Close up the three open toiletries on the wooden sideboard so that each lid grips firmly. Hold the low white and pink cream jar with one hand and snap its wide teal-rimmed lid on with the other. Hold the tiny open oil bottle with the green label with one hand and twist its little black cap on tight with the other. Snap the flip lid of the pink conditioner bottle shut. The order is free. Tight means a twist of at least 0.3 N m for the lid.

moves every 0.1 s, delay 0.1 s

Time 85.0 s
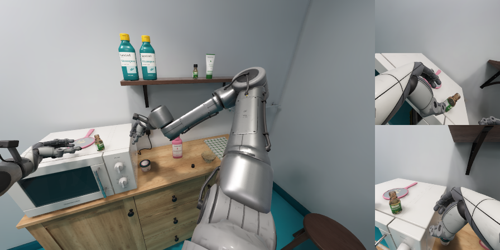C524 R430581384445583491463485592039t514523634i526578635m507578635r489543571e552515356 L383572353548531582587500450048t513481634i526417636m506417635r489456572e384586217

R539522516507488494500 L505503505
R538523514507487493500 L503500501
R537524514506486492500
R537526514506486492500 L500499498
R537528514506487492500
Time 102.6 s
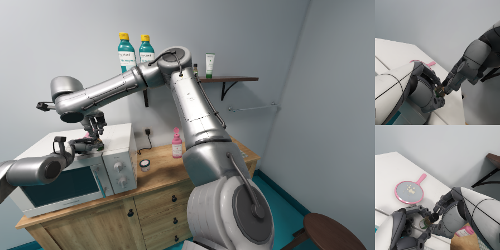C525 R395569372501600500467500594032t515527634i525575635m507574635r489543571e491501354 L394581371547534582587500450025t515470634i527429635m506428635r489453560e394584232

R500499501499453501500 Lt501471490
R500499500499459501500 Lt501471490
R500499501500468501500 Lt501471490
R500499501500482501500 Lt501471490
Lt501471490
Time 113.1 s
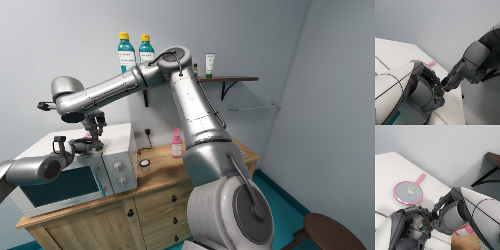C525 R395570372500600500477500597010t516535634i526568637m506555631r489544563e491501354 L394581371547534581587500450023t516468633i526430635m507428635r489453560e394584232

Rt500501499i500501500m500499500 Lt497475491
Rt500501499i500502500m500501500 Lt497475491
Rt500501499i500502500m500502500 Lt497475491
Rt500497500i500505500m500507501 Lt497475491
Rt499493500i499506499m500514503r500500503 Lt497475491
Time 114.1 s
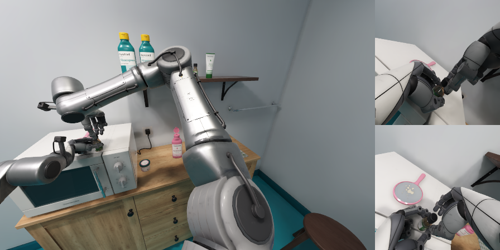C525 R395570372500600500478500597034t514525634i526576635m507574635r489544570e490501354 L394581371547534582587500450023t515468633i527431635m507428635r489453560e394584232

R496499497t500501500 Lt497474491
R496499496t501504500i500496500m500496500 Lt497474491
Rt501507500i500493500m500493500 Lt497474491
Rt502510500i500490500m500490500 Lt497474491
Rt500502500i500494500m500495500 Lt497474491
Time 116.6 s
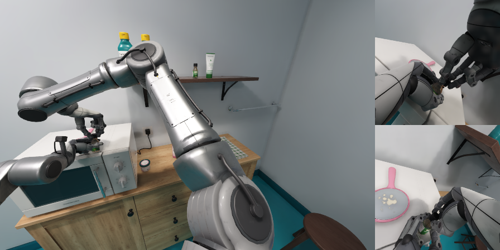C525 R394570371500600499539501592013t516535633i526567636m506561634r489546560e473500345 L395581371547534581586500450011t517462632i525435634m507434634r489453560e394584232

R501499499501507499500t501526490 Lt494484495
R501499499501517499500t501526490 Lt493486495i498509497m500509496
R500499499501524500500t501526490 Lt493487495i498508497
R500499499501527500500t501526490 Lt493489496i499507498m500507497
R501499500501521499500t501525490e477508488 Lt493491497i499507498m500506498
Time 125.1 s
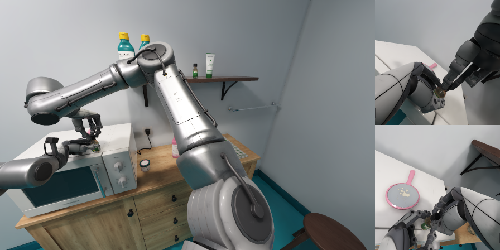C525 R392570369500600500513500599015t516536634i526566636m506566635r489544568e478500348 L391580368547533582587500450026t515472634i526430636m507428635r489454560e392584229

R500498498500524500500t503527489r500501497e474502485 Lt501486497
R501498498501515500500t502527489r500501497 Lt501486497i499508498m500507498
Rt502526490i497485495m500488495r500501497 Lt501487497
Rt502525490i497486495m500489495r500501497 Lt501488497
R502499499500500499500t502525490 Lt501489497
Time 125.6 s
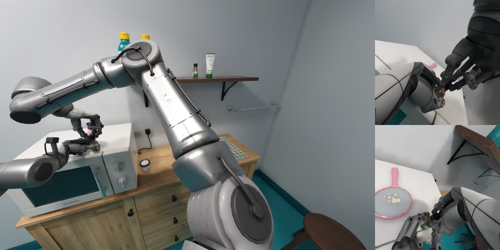C524 R392570368499600500539500592014t516536634i527566636m507566635r489545563e471499343 L391580368547533581586500450025t515470634i526430636m507428636r489454560e392584230

R501499499t502524491r500501498 Lt501490497
Rt502523491r500501499 Lt501490498i498507498
R501498499500503500500t502523491i496487495m499490495r500501499 Lt501489498
R501498499500515500500t502523491 Lt501488497i498508497
R500499498500524500500t502523491 Lt501487497m499507497
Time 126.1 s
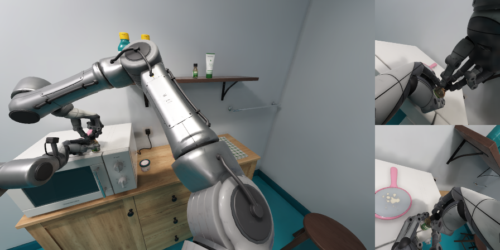C525 R392570369500600500542500591015t516535634i526566636m507566635r489546560e470500343 L391580368547533581586500450025t515471634i526430636m507428636r489454560e392584230

R500499498500518500500t502525491i497486495 Lt501488497i499507498
Rt503527490m500490496 Lt501488497i499507498m499507497
Rt503528489i498485495m500489496 Lt501487496m500507497
Rt503528489 Lt501487496
Rt502520493i498489496m499492496 Lt501488497
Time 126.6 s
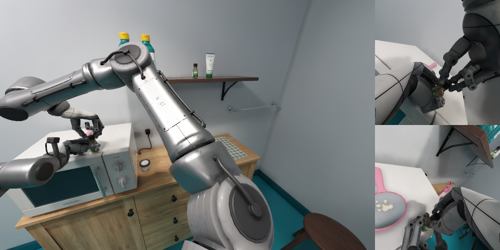C525 R392570368500600499560501580015t516535634i527565636m507566635r489546560e464501340 L392580368547533581586500450023t515469634i526432635m507429635r489454560e392584230

Rt500506499i498497499m500498499 Lt501487497i499507498m499508497
Rt500499500i499501500m500501500 Lt501486497
Ri499501500 Lt501486497
R501499499i500502500m500501500 Lt501486496
Rt500501500m500502500 Lt500487496
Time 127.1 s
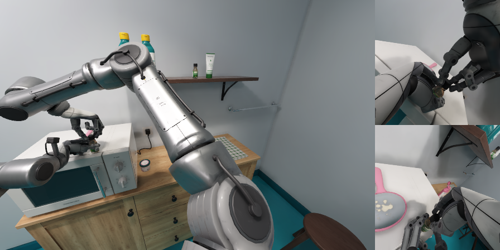C524 R392569368500600500560501580019t515531635i526567636m507566635r489546560e464501340 L391580368547533582586500450022t515469634i526432635m507429635r489454560e392584230

Rt500499500i500504500m500504500 Lt500489497i499506498m500507498
Rt499495499i500507500m500507500r500499504 Lt500489497
Rt499495499r500497507 Lt500489497
Rt499496499m500504500r500498508 Lt500489498
Rt500499500r500499506 Lt500488497i499505499
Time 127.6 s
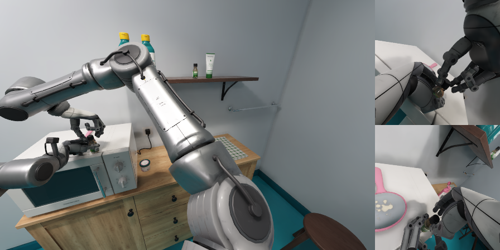C524 R392570368500600500560500580032t515526634i526574636m507574635r489544565e464501340 L391580368547533582587500450022t515470634i526433635m507429635r489454560e392584230

Rt500501500r500500504 Lt500488497
Lt500488497
Rr500500502 Lt500489497m500506498
Lt500490498i499504499
Lt500490498m500505498
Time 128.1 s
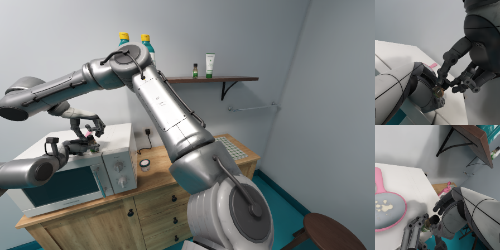C524 R392570368500600500560500580032t515526634i526574636m507574635r489544571e464501340 L391580368547533582587500450022t515470634i526433635m507429635r489454560e392584230

Lt500491498
R501499498501499500500 Lt500491498
R500499497501493500500 L501498498t500492498i499503499
R500499497500487500500 L501496499t500492498
R502499500500483500500 L503496503t500492498
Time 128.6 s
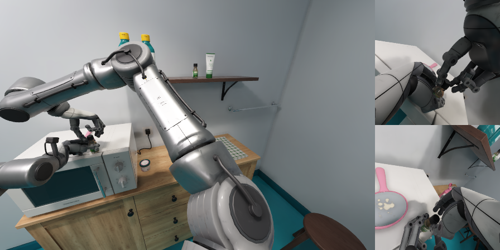C524 R391570368500600500554500584032t515527634i526574636m507574635r489544571e465501340 L391580368547534582587500450023t515470634i526432635m507429635r489454560e392584230

R504498504500481500500 L505497506t500494499i500502500m499503499
R505498506500481500500e516499510 L506498507t500494499
R504498506500481500500e516499510 L505499506t500494499i499503499
R502499503500482501500e515501510 L503500503t500492499i499504499m500505499
R501499500500484501500 L501501499t500495499i500503499m500504499
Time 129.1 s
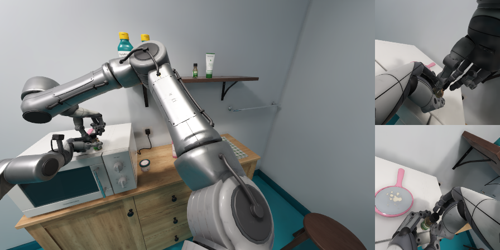C525 R393570371500600500523500597032t515527634i526574636m507574635r489544571e474500345 L393580372547534582587500450023t515470634i525432635m506429635r489454560e394583233

R501499499500485500500 Lt500499500i500501500m500501500
R501499498500487500500 Lt500501500i500499501m500499500
R501499498500492500500 L500499495
L499499493t500501500i500498500m500499500
L498498492m500499499
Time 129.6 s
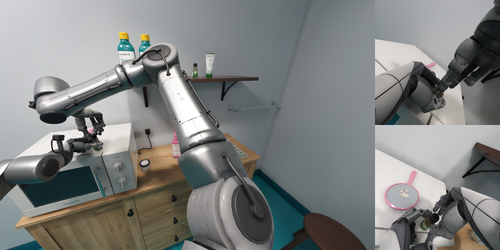C525 R393570371500600500502500600032t515527634i526574636m507574635r489544571e481500349 L392580372547534582587500450026t515471634i526431636m507428636r489454560e394583233

L498498493t500503499i500496499m500496499
Lt499505500i500493500m500495500r500501504
Li500493500r500503507
Lt500502500m500499500r500503507
R501499499 Lr500501506
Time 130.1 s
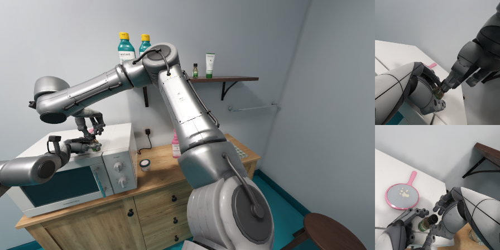C525 R393569371500600500502500600032t515526634i526574636m507574635r489544571e481500350 L391580370547534582587500450036t514476634i526424636m507423635r489455564e393583231

R500499498 L501499497r500500504
R498499495 L499499494
R497499493 L498498492r500500502
R498499494
hold
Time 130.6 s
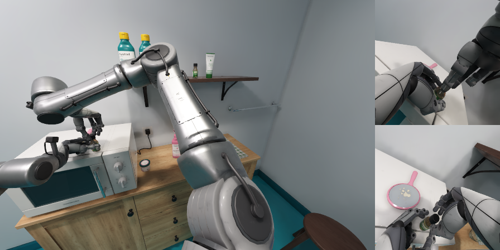C525 R392570370500600500502500600032t515527634i526574636m507574635r489544571e481500349 L391580368547534582587500450037t514476634i526423636m507423635r489456571e392584230

hold
Lt500498500i500503499m500501500
L501499498t501496500i500506499m500504500
Lt501496500i500505500
Lt501496500m500504500
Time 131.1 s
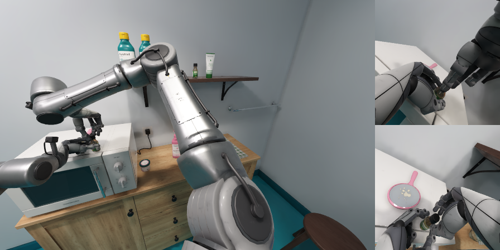C525 R392570370500600500502500600032t515527634i526574636m507574635r489544571e480500349 L391580368547534582587500450031t515473634i526427635m507425635r489456571e392584230

Lt501497500i500503500m500504500
Lt500501500i499500500m501500500
Lt501489497i499505498m500505498r500500498
Lt502477493i498510497m500509496r500500497
Lt503471490i498513496m499513495r500500497
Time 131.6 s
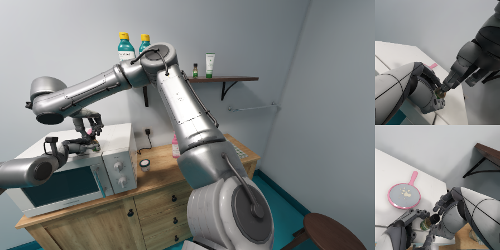C525 R392570370500600500502500600032t515527634i526574636m507574635r489544571e480500349 L391580368547534582587500450027t515471634i525429635m507428635r489456570e392584230

L501499498t502473491r500500497
L501500498t502473491i499514496m499513495r500500497
L501501498t502474491r500500497
Lt502473491r500499497
L501501498t502474491r500499497
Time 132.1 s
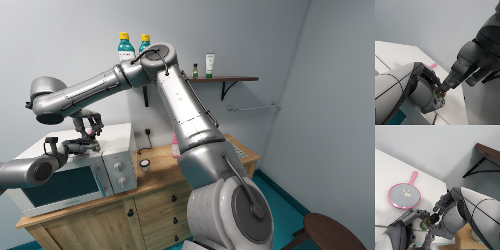C524 R392570370500600500502500600032t515527634i526574636m507574635r489544571e480500349 L391580368547533582587500450025t515470633i526429635m506428635r489456565e392584230

Lt502474491i498513496r500499497
Lt502475492i498512497m500512496r500499497
Lt502476492
Rt500501500i500497499m500498500 Lt501477493m499511496r500499498
Rt501505500i500493499m500495500 Lt501478493i498511497m499511496r500499499
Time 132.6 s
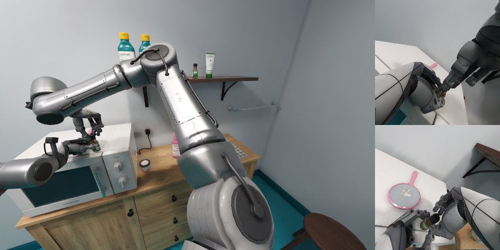C524 R392570370500600500502500600032t515527634i526574636m507574635r489544571e480500349 L391580368547533582587500450025t515470634i526429635m507428635r489455561e392584230

Rt501508500i500490500m500492500 Lt501479493m499510496
Rt502510500i500491500m500490500 Lt501479494i498510497
Rt501506500i500496500m500495500 Lt501480494
Rt500499500 Lt501480494
Rt501511497i498493498m499496498r500500498 Lt501479494
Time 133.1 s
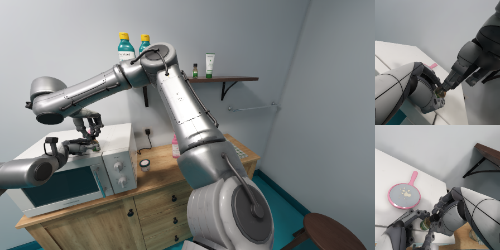C524 R392570370500600500502500600018t515532635i527566636m507565636r489544571e480500349 L391580368547533582587500450025t515470634i526429635m507428635r489454560e392584230

Rt502523492i497488496m499491495r500500497 Lt501479494
R500499498500502500500t503530488i497485494m499488494r500500497 Lt501478493
R500499498500510500500t503529488i497485494r500500497 Lt501478493i498511497
R500499498500519500500t503529489i497483494m500488495r500500497 Lt501478493
R500498498500523500500t501520494i498487496m500492497r500500497e475500486 Lt501478493
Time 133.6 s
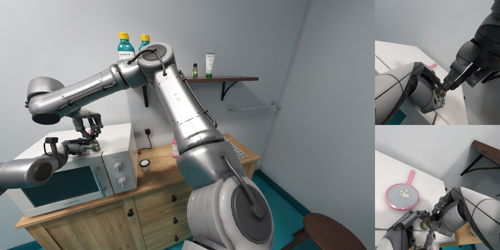C525 R392570370500600500511500599014t516534634i526565635m506564634r489544567e478500348 L390580368547533582587500450025t515470634i526429635m507428635r489454560e392584230

R500498498500522500500t501521493r500501497 Lt501478493m500511496
R500499498501514500500t502524492i497486495m499490496r500501497 Lt501479493i498512496
R501499499t502525491i496485495r500501497 Lt501479493
R502499499500501500500t502525491r500501497 Lt501479494i498513496
R501499499t502524491 Lt501479494
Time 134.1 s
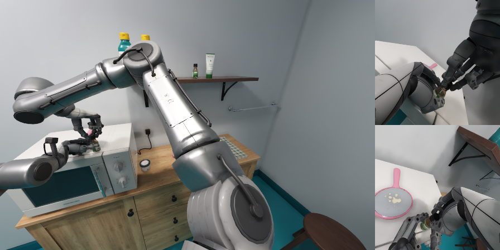C524 R392570370500600500535500593014t516534634i527565636m507564635r489545563e471500344 L391580368547533581586500450025t515469633i526428636m507427635r489454560e392584230

R500499499500503500500t502522492i496486495m500491496r500501498 Lt501478493i498514496m499513495
R500499499500511500500t501521492m500492496r500501499 Lt501478493
R501499498500517500500t501521493i496487495 Lt501479493m499512495
R500499498500513500500t501521493 Lt501479493
Rt501521493 Lt501479494
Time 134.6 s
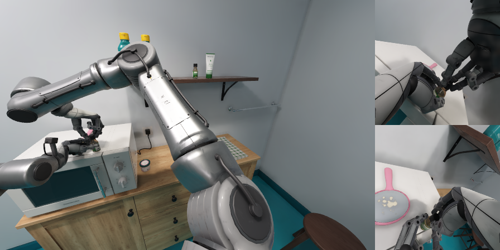C524 R392570370500600500547500588015t516534634i527565636m507564635r489547560e468501342 L391580368548533581586500449025t515469633i527428636m507427635r489454560e392584230

Rt501521493m499492497 Lt501479494m499513495
Rt502522492 Lt501479494
Rt502522492 Lt500485496i498510497m499509497
R501499498t502522492 Lt500495499i499503499m500503499
Rt502522492m499491496 Lt500501500i500499500m500499500
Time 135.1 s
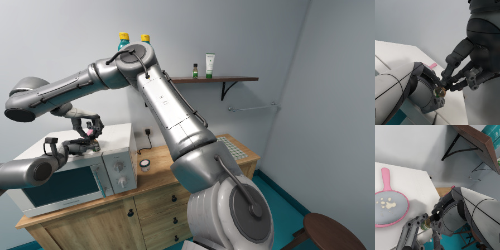C524 R392570369500600500550500586015t516534634i527565636m507564635r489547560e467501342 L391580368548533581586500449025t515469633i527428636m507427636r489454560e392584230

Rt502523492
Rt502523492i497486495 Lt500501500i500499500m500499500
Rt501519493i498487495m500494497 Li500499500
Rt500516495i498489496m501496498 Lt500503500i500497500m500497500
Rt500516495 Lt499508500i499492499m500494499r500501504
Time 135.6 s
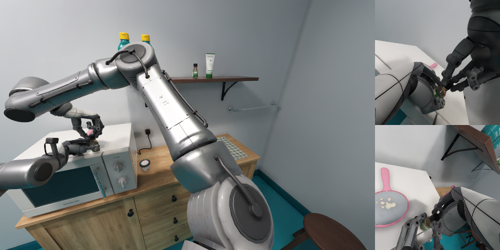C525 R392570369500600500551500586014t516534634i527565636m506563635r489547560e467501342 L391581368547534582587500450030t515471633i527426636m508425636r489454560e392584230

Rt500517495i497488496 Lt499509500i499494499r500501506
Rt500517495m500495498 Lt499505501i499496500r500501506
Rt500518495 L501498497m499499500r500501506
Rt500518495 L500497495t500502500i499498500m499498500r500501505
R501498498t500518494 L497496492r500501504
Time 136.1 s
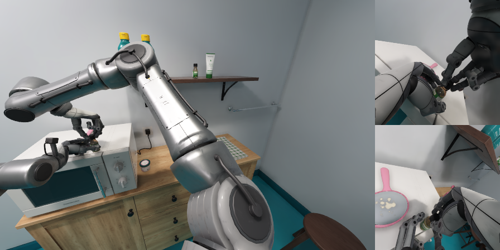C525 R392570369500600500551500586015t516534634i526565636m507564635r489547560e467501342 L391581368547534582587500450044t514479634i526419636m507419635r489455568e392584229

R501495499t500517494 L494495486
R502491500t500517495 L491492480
R508485504500498500500t500516495 L488487473e488503481
R516480509500495500500t500517495 L485483468
R527479516500491500500t500518494 L483479464
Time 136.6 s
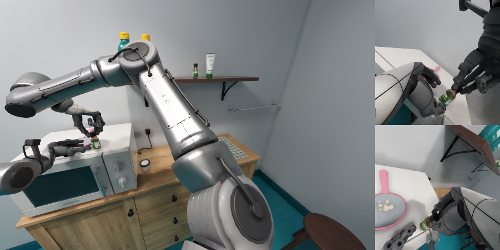C525 R394566371500600500549500587015t516534634i527565636m507564635r489547560e469500342 L386577359547533582587500450048t513481634i525417635m507417635r489456571e388585223

R534482520500489500500t501520493i497486495m499493497e538492516 L482476463
R538486523500487500500t501523492i497485494m499492496 L482477464
R538491523501486500500t501524491i496484494m500491496 L484479468
R538497524501485500500t501524491 L488485476
R538503523500484500500t501524491e548518523 L493490485
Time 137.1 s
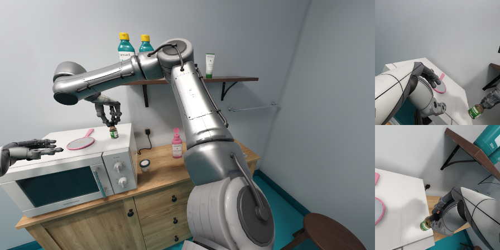C524 R411559383500600500528500596014t516534634i526565636m507563635r489547560e492497352 L376566342547534582587500451048t513481634i525417635m507417635r489456571e379582208

R537509524500485500500t501525491i497483494e548525524 L497496493
R536513524500485500500t501524491 L500498497
R534518524500484500500t501524491e544529518
R532522523500484500500t500523492i497484494e541532515
R530526524500485500500t500522492m499492497 L500499498
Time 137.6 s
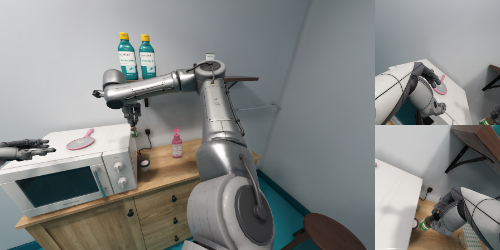C525 R430566396500600500499500600014t516534634i527565636m507564635r489547560e518509363 L374564339547534582587500450048t513481634i525417635m507417635r489456571e377581205

R527529525500486500500t500522492
R524531525500487500500t500521492i496485494
R521532525500487500500t500521493m500493497
R518532525500488501500t500521493
R515533526500489501500t500521493
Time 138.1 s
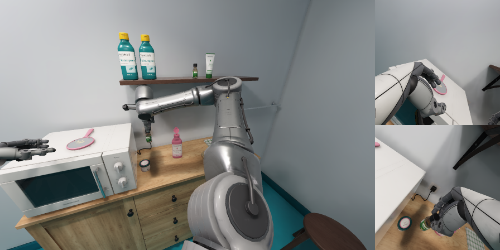C525 R442582410501600500474501597014t516534634i527565636m507563635r489547560e536522366 L374564339547534582587500450048t513481634i525417635m507417635r489456571e377581205

R513534527501490501500t500521493
R510534528501491501500t500521493
R507534529500491501500t500521493
R505534530500492500500t500522493e487508506
R503534531501493500500t500522493
